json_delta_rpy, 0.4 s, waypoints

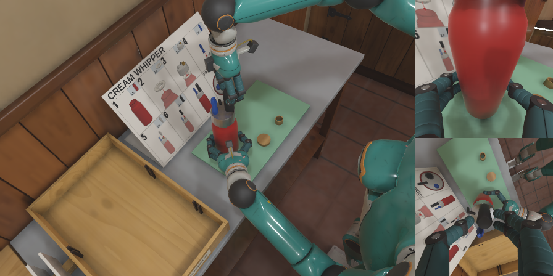R 542 21 275, 0 0 -100, -92 40 0, 33, tips 0 -26 146, 12 24 146, -12 24 146. L 551 38 66, 72 -61 -33, -65 -76 0, 69, tips 0 43 145, 12 -43 146, -12 -44 146. Base. Camera 187 417 892, 42 -35 -84, -77 -63 -12

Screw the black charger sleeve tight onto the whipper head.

{"right": {"position": {"x": -0.3, "y": 1.5, "z": -0.3}, "rotation": {"roll": 0.1, "pitch": 0.1, "yaw": 48.4}, "grip": 0.27, "thumb": {"thumb_x": 0.0, "thumb_y": -0.6, "thumb_z": -0.1}, "index": {"index_x": 0.0, "index_y": 0.1, "index_z": -0.1}, "middle": {"middle_x": 0.0, "middle_y": 0.1, "middle_z": -0.1}}, "left": {"position": {"x": 0.0, "y": 0.1, "z": 0.1}, "grip": 0.43, "thumb": {"thumb_x": 0.0, "thumb_y": -31.6, "thumb_z": -7.6}, "index": {"index_x": 0.0, "index_y": 25.6, "index_z": -4.6}, "middle": {"middle_x": 0.0, "middle_y": 25.9, "middle_z": -4.7}}, "base": {"forward": 0.0, "left": -0.1, "turn_left": 0.0}}
